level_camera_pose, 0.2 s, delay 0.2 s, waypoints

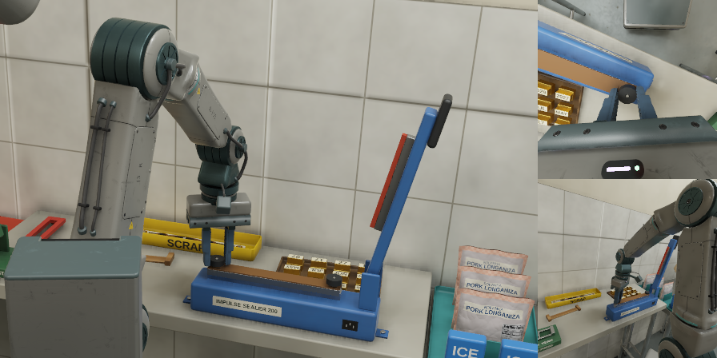R -62 661 1278, 0 100 0, -97 0 -23, 27. Base. Camera 1602, 2 36 93, 100 -5 0
R484665569500600500403500477027 B500500500

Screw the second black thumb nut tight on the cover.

R484665569500600500402500478042
